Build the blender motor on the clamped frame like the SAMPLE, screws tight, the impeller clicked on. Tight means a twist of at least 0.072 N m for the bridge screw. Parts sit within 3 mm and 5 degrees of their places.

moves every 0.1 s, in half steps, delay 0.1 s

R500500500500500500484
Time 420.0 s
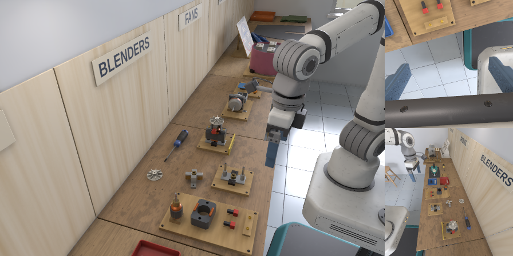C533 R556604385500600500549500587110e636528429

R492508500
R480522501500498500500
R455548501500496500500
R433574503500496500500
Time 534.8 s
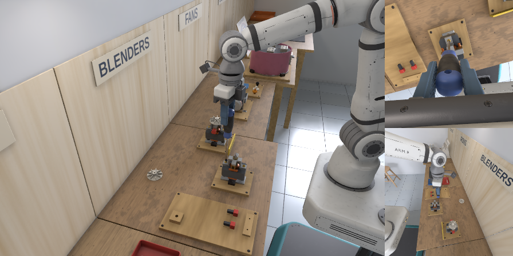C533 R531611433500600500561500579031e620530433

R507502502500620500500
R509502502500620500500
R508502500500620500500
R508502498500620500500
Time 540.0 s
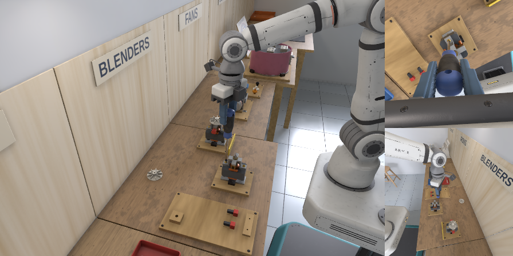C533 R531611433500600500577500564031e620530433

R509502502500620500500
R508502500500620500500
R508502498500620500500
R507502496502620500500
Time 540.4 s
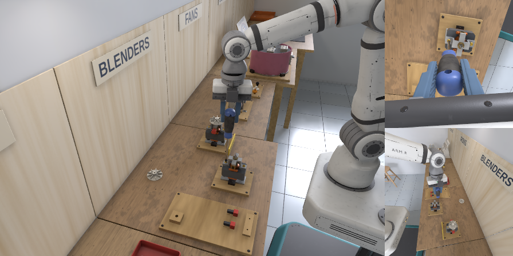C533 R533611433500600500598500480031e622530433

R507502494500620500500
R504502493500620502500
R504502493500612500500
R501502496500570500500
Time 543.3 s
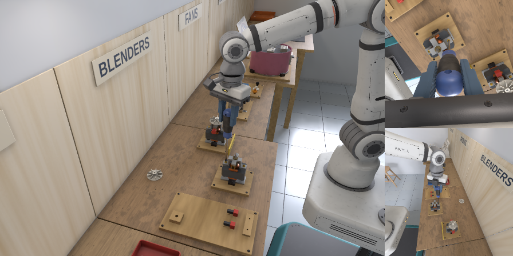C533 R531611429500600500419500559031e621530433

R510500498500382500500
R510504498500382500500
R506506500500396500500
R500504500500478500500
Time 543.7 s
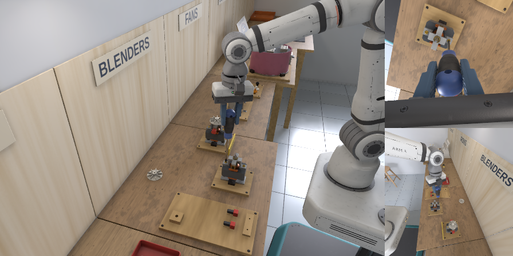C533 R532611429500600500403500477031e622530432

R494502500500568500500
R492502500500612500500
R492502502500620500500
R493502504500622500500
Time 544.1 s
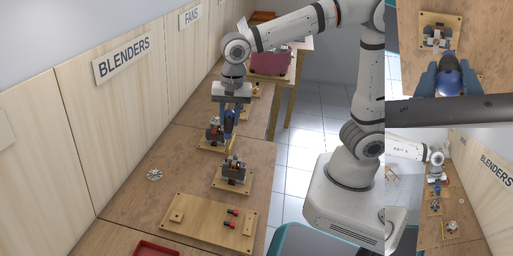C533 R531611429500600500402500522031e621530432

R493502506500622500500
R496502507500622500500
R496502509500622500500
R498502509500622500500
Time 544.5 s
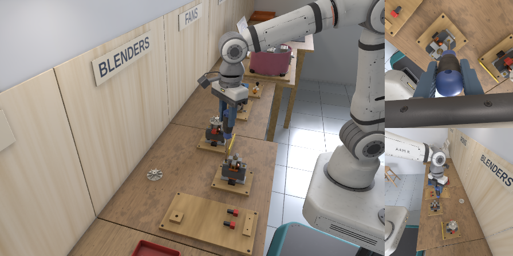C533 R530611430500600500455500589031e620530433

R500502508500622500500
R502502508502622500500
R504502507502622500500
R506502507500620500500
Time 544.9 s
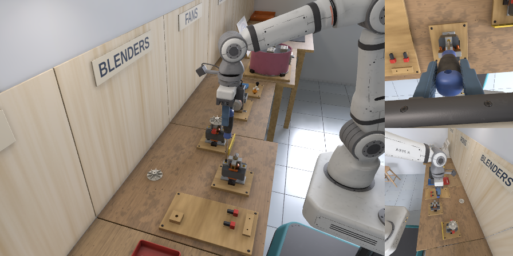C533 R530611432500600500542500591031e620530433

R508502506500620502500
R509502502500620502500
R508502500500620500500
R506502500500620500500
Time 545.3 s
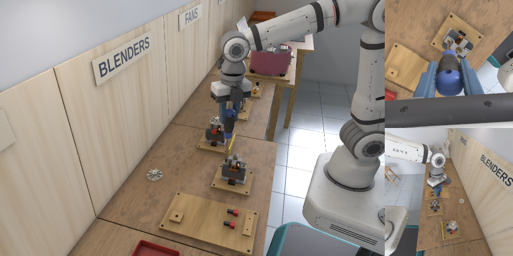C533 R532611433500600500597500525031e622530433

R506502499500612500500
R504502499500572500500
R502502500500530500500
hold
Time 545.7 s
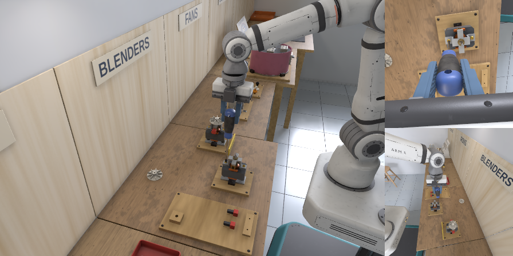C533 R533611433500600500593500463031e623530433

hold
R500498500500496500500
R500494500500492500500
R498480500500492500500
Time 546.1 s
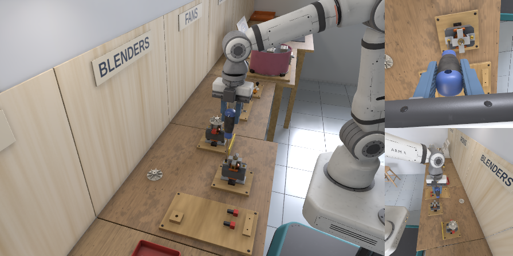C533 R533611433500600500593500463031e623530433

R497470505500490500500
R487474516500472500500
R476486529500450500500
R461504543500426500500
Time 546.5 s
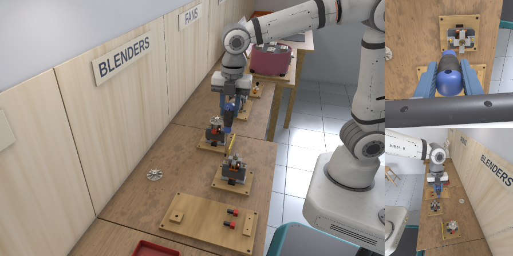C533 R531606435500600500598500478031e623530433

R452520554500408500500
R449532558500398500500
R447536561500394500500
R447538561503392503500
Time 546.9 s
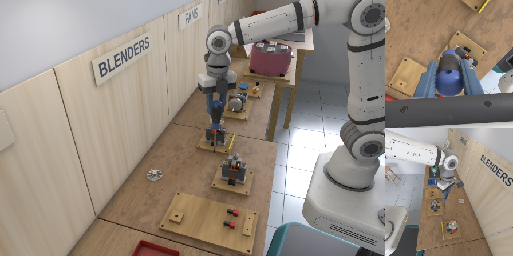C533 R521611446500600500589500545031e613532436

R447540561506394509500
R445538559511396518500
R445536559511398526500
R447534553506404532500
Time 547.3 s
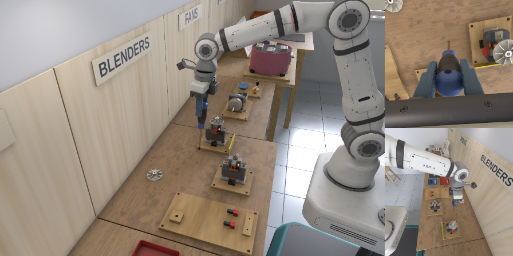C533 R509619459490599502532501595031e603536441

R450530546501410537500
R452526539495418538500
R459524533491426537500
R460524531486430534500
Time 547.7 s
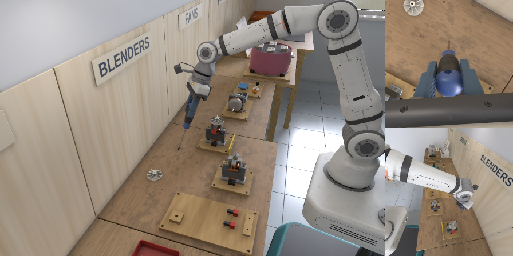C533 R499626469467594488468501595031e600538447

R462524530480428534500
R462526530475426533500
R466528529472428530500
R471528526471434524500
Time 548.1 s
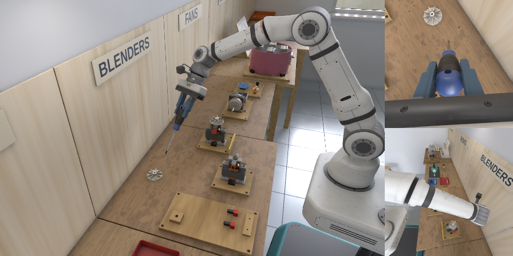C533 R490631476461580454424501565031e590546460

R480530519477450516500
R490534511487472507500
R498534500495488503500
R500532500
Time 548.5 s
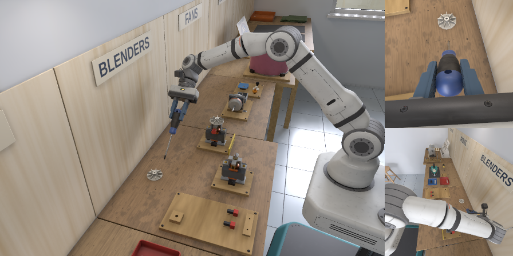C533 R487638479472569433408500539031e577563473

R500522500
R502510500
hold
hold
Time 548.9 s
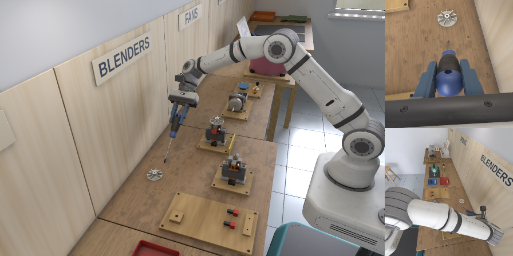C533 R487642479471567432408499538031e576565475

R500504500503498497507
R501508504509498496500
R505518511516498496500
R509528520528496495507
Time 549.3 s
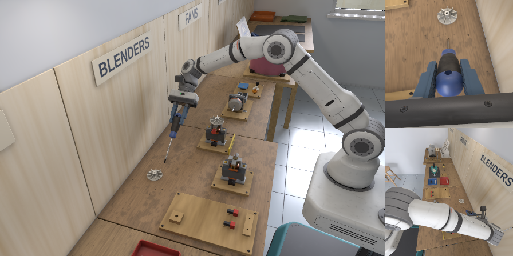C533 R487643480473570433407500537032e576566475

R511540528539496492500
R514550531548498492500
R515560533554500493500
R512564532558502493500
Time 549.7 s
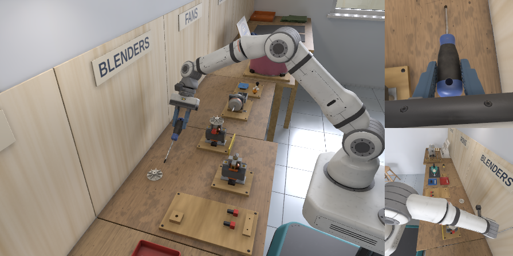C533 R489653486478587456406494535032e576563472

R511566526558506493500
R507556521552508493500
R506544515544510495500
R502532510532510496500
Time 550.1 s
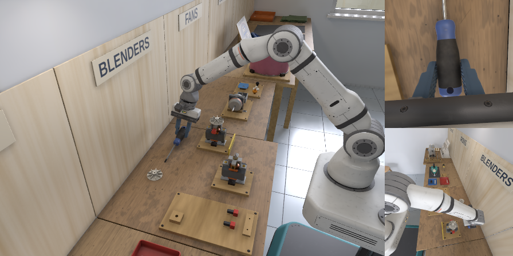C533 R491665491481598493408485535032e575560464

R501520504520508497500
R500510502510504499500
hold
R500502498502500500500
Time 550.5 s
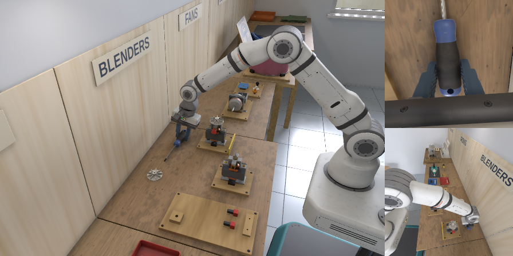C533 R492669492482598507409481537032e574560460

hold
hold
R500502500500500500512
hold
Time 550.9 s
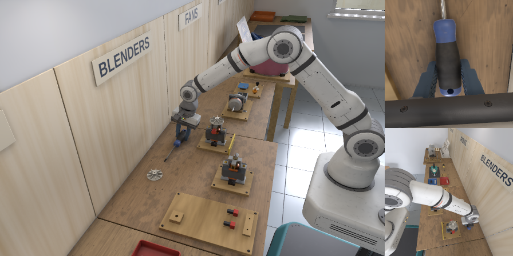C533 R491669492482598507409481537032e574560460

hold
hold
hold
hold
R501484498500502498500
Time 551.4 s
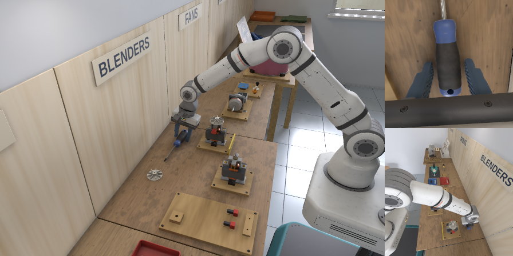C533 R491669492482598507409481537044e574560460

R506466490500504498500
R519454460500516498500
R532452430500530498484
R543458402497540497500
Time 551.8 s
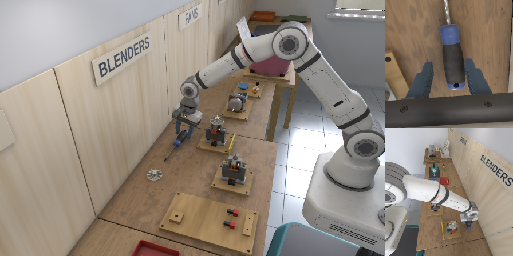C533 R494662487484598508412482544044e577556457

R549470393497546495500
R552478388497548495500
R551480384495550495500
R553480383495550495500
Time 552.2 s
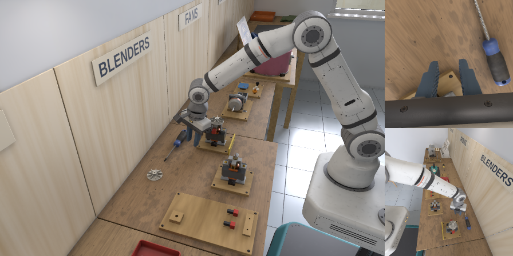C533 R504656464490599511432485571028e585547445

R553482383495548495500
R553482383493548496500
R552480386493550498500
R551480384493550498500
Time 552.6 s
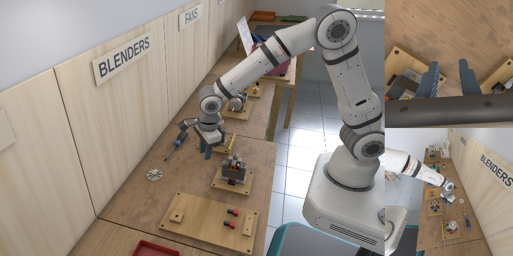C533 R516652439496600509461490592028e593541435

R551482382493550498500
R551482382491550498500
R551482384491548498500
R549490382492548500500
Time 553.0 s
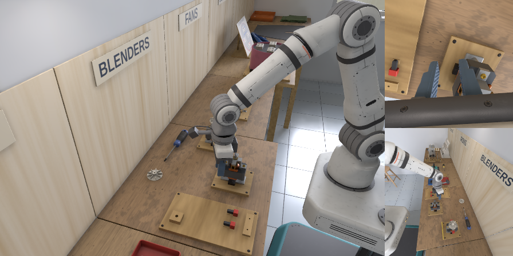C533 R527648414500600505497495600028e601537426

R547506385494548500500
R540536405494540500500
R528564431494528501500
R515566463496516501500
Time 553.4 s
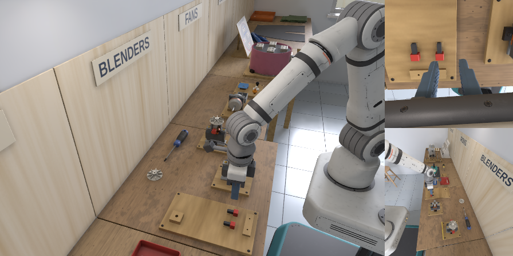C533 R536652392500600501528499596028e604536419

R507548486
R501524498
hold
hold
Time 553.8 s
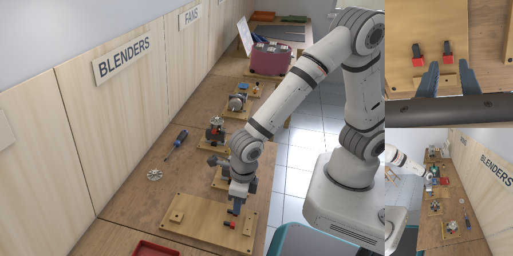C533 R537661389500600500532500595028e600539415

hold
R500518500
R500534500
R500534498
R500522500
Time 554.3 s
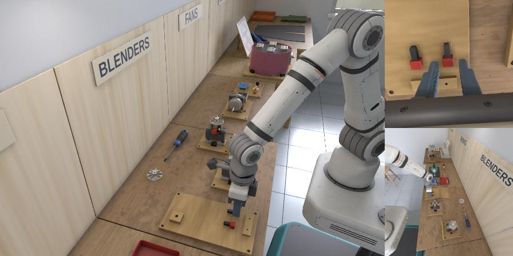C533 R537665389500600500532500595028e597540414

R500510500
hold
hold
R500500500500500500472
R500500500
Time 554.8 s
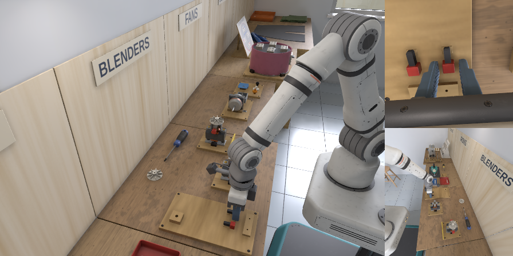C533 R537668389500600500532500595028e596541414

hold
hold
hold
hold
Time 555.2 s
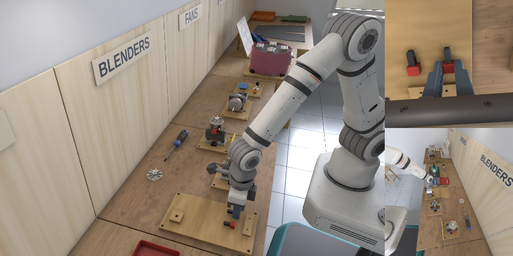C533 R537668389500600500532500595015e596541414

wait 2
R500488502500504500500
R500474506500512500500
R496464517500532500500
R495462528500556500500
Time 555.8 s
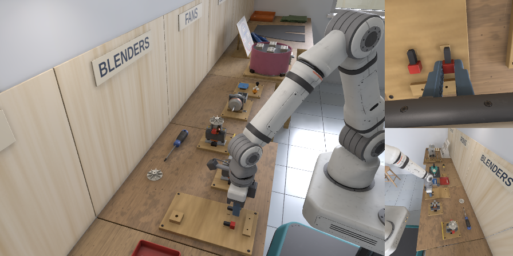C533 R537664390500600500539500592015e597540414

R495462538500574500500
R494464543500582500500
R493466545500586500500
R493468545502588500500
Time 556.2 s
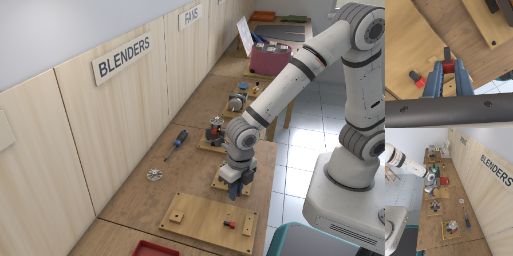C533 R536656398500600500581500558015e602537420

R495470545502588500500
R495472545500586500500
R494478541500580500500
R494486534502568500500
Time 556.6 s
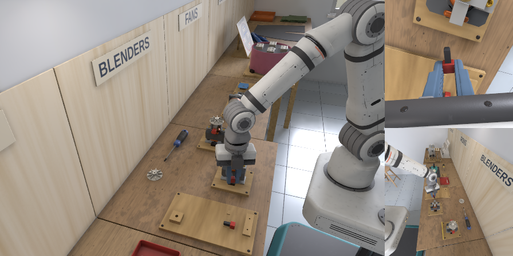C533 R534650408500600499600500498015e606535424

R496500524502546500500
R499512513500524502500
R499512504500510502500
hold
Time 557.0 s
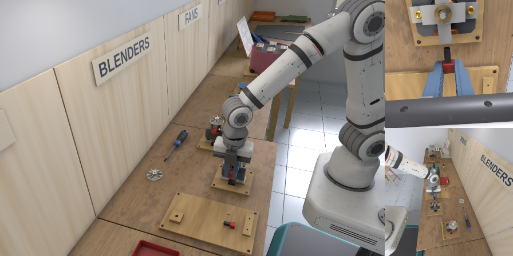C533 R534650412500600500595500468015e606535426

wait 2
R500500502
R501500504
R502500508
R503500512
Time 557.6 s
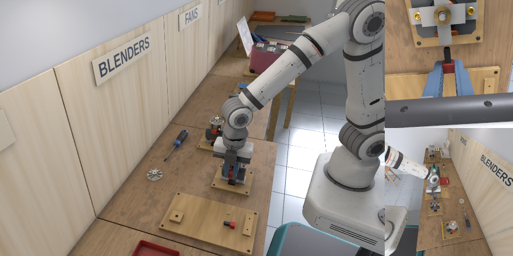C533 R534651413500600500595500468015e606535426

R504500516
R506500515
R506498517
R507498519
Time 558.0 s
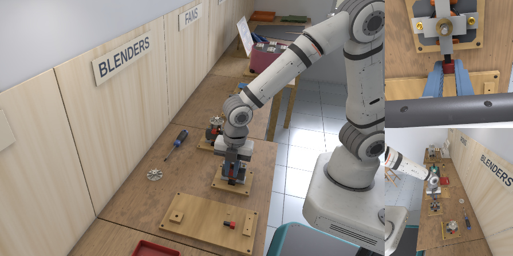C533 R535651415500600500595500468015e606534427

R507500519
R505500513
R502500508
hold
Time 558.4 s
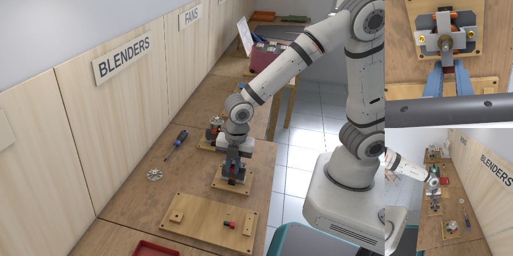C533 R536651419500600500595500468015e608534429

hold
R500500502500500500513
hold
hold
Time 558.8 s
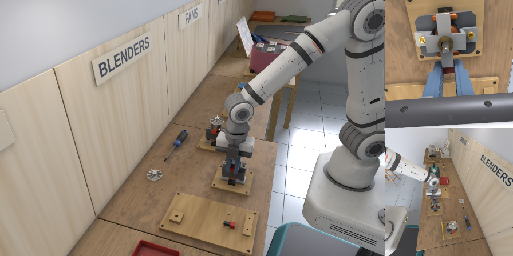C533 R536651419500600499595500468016e608534429

hold
hold
hold
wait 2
R500484500
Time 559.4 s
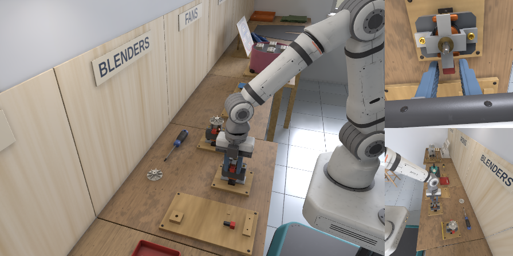C533 R536651419500600500595500468028e608534429

R500468498500498500500
R499462490500488500500
R498466476500474500500
R497484455500452500500
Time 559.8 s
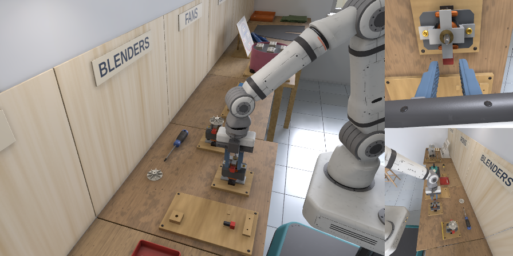C533 R536645418500600500597500474028e611533429

R496502437500432500500
R496518429500422498500
R493526425500420498500
R493530425500418500500
